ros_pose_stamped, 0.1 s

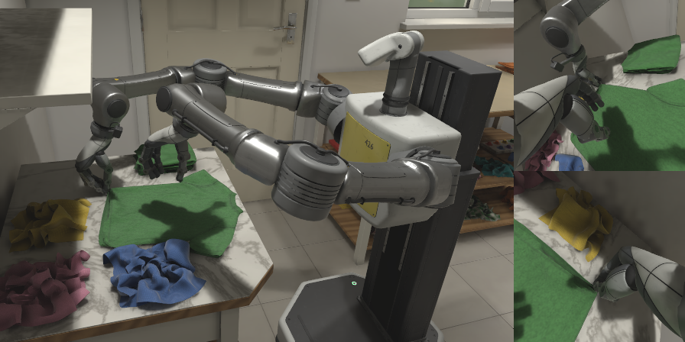R 771 -184 822, -34 1 -94, 94 0 -34, 0, tips 19 52 131, 20 61 136, 6 55 133, -11 53 131. L 621 -56 916, -1 1 -100, -75 66 1, 42, tips 14 -21 134, 25 -80 135, 7 -80 135, -12 -81 131. Base. Camera 742 901 1457, -30 -82 -49, -95 31 5
right_pose: {position: {x: 0.7713, y: -0.1838, z: 0.8222}, orientation: {x: -0.699, y: -0.695, z: 0.119, w: 0.123}}
right_gripper: {position: 0.0000}
right_thumb: {thumb_x: 0.0191, thumb_y: 0.0524, thumb_z: 0.1310}
right_index: {index_x: 0.0195, index_y: 0.0609, index_z: 0.1362}
right_middle: {middle_x: 0.0056, middle_y: 0.0552, middle_z: 0.1328}
right_ring: {ring_x: -0.0111, ring_y: 0.0528, ring_z: 0.1314}
left_pose: {position: {x: 0.6207, y: -0.0562, z: 0.9158}, orientation: {x: 0.415, y: -0.910, z: -0.005, w: 0.002}}
left_gripper: {position: 0.0423}
left_thumb: {thumb_x: 0.0137, thumb_y: -0.0214, thumb_z: 0.1345}
left_index: {index_x: 0.0249, index_y: -0.0797, index_z: 0.1353}
left_middle: {middle_x: 0.0067, middle_y: -0.0800, middle_z: 0.1353}
left_ring: {ring_x: -0.0116, ring_y: -0.0806, ring_z: 0.1314}
base: {forward: 0.0000, left: 0.0000, turn_left: 0.000}

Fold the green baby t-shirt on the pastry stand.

right_pose: {position: {x: 0.7714, y: -0.1837, z: 0.8222}, orientation: {x: -0.699, y: -0.695, z: 0.119, w: 0.123}}
right_thumb: {thumb_x: 0.0209, thumb_y: 0.0728, thumb_z: 0.1199}
right_index: {index_x: 0.0213, index_y: 0.0391, index_z: 0.1270}
right_middle: {middle_x: 0.0057, middle_y: 0.0507, middle_z: 0.1305}
left_pose: {position: {x: 0.5964, y: -0.0872, z: 0.9099}, orientation: {x: 0.357, y: -0.934, z: 0.002, w: -0.002}}
left_gripper: {position: 0.0421}
left_thumb: {thumb_x: 0.0136, thumb_y: -0.0216, thumb_z: 0.1345}
left_index: {index_x: 0.0249, index_y: -0.0796, index_z: 0.1354}
left_middle: {middle_x: 0.0068, middle_y: -0.0799, middle_z: 0.1354}
left_ring: {ring_x: -0.0116, ring_y: -0.0804, ring_z: 0.1314}
base: {forward: 0.0000, left: 0.0001, turn_left: 0.000}
